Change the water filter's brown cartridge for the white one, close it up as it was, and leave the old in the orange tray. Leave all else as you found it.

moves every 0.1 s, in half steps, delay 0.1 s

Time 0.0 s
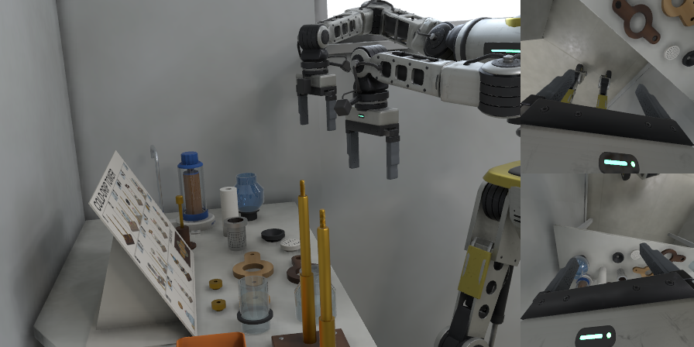C514 R529574655500600500549500413110e575511709 L549584570500600500451500587110e594537515

hold
B504500502
B515500506
B530500512
B544501518
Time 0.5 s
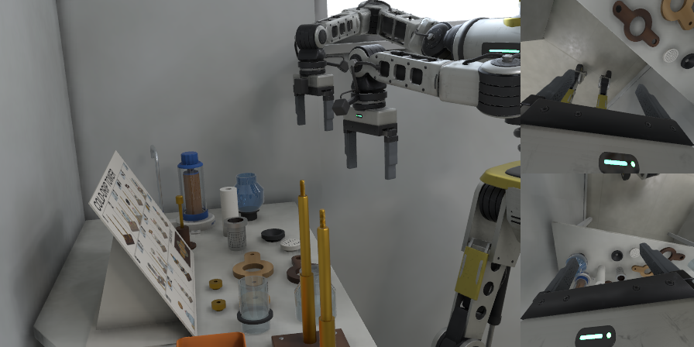C514 R525574652500600500550500413110e572511708 L547583567500600500450500587110e593537513

B554501522
B559501524
B560501525
B556502524
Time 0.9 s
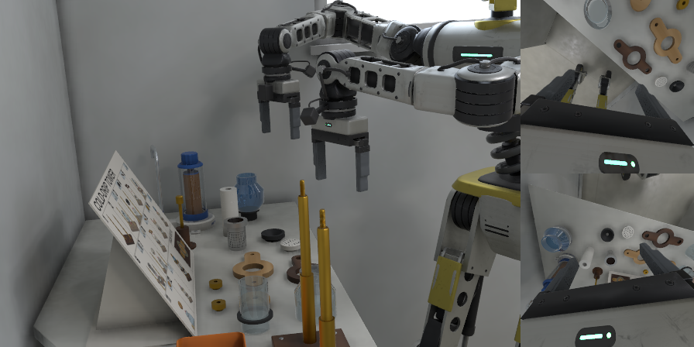C514 R502574632500600500555500417110e548511692 L529584549500600500445500583110e580537499

B548501520
R502498500 B537501515
B523500510
B509500506
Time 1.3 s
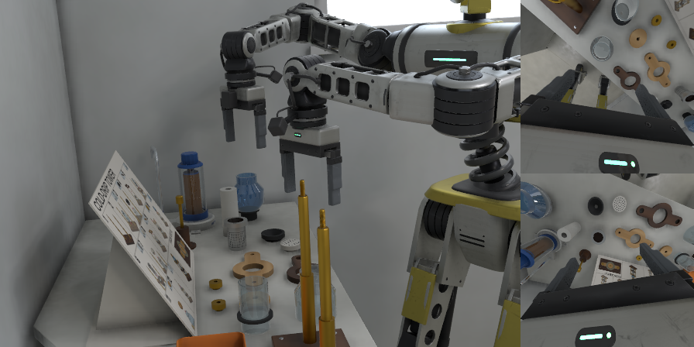C514 R484574613500600500560500420110e524511675 L515584532500600500440500580110e568537485

B500500510
R503500504 B498500523
R500500500 B499500539
R499500496 L499502496 B501500553
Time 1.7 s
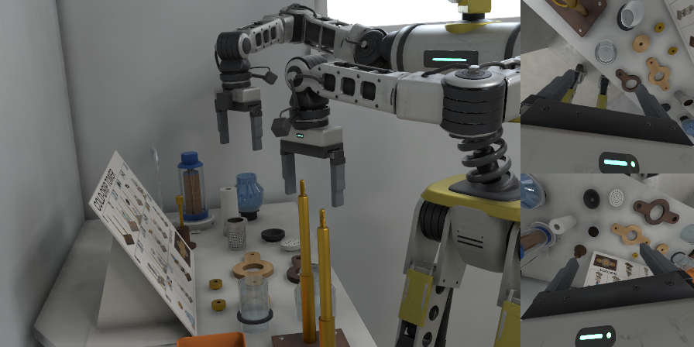C514 R482574607500600500564500423110e519511670 L517583528500600500436500577110e570537482

R499500496 B501500563
L502500498 B501500570
B500500572
B500500570
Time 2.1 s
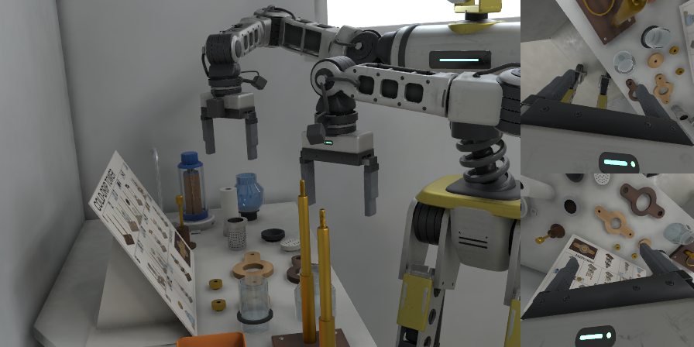C514 R478574582500600500577500436110e503512653 L528584511500600500423500563110e588537477

B500500564
B500500555
B500500542
B500500527
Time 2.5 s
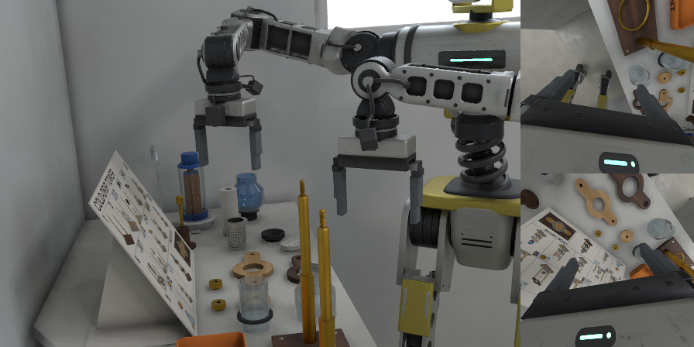C514 R479574559500600500587500451110e490512632 L541584498500600500412500548110e607537475

R500500502 L498500502
R499500504
hold
hold
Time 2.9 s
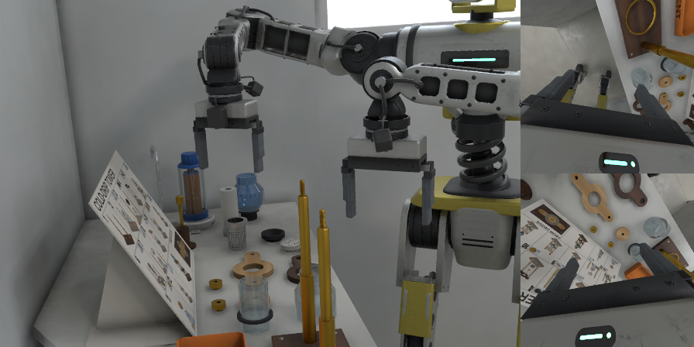C514 R479574556500600500589500454110e488511627 L543584497500600500411500546110e612538475

hold
R491500528500506500460
R483500558500514500460
R476498584500524500460
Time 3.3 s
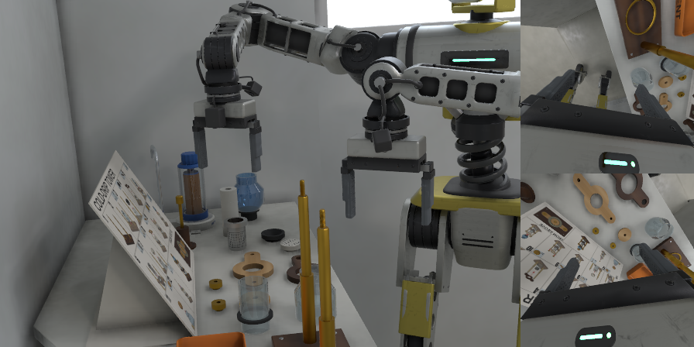C514 R478574560500600500587500451093e490509628 L543584496500600500411500546110e612537475

R470500597500530500489
R468500606500532500500
R468500608500532500500
R466498610500532500500
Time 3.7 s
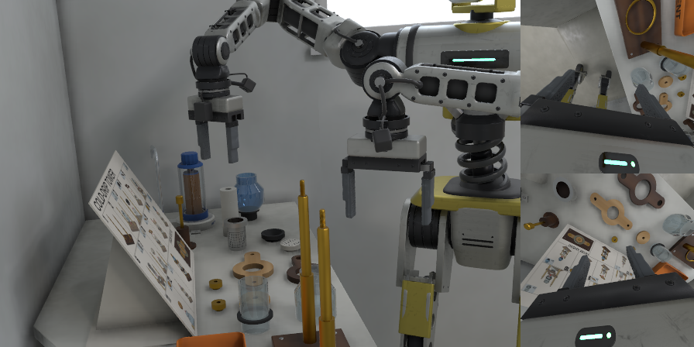C514 R472574581500600500575500434066e504496638 L543584496500600500411500546110e612537475

R466500608500532500500
R468500608502532500500
R466500608502532500500
R466500608502532500500
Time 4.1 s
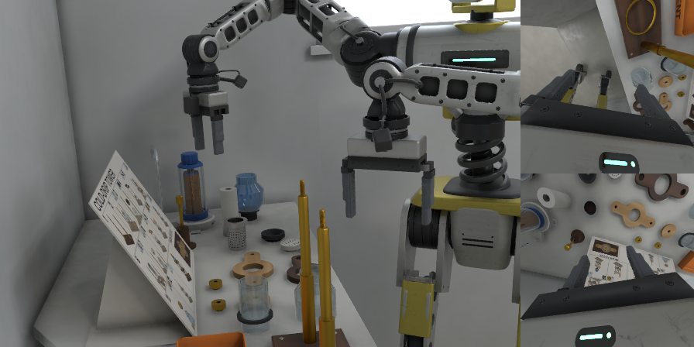C514 R465574604500600500557500418066e516492645 L543584497500600500411500546110e612537475

R468500608500534500500
R468502608500534500500
R466502608502532502500
R466502608502532502500
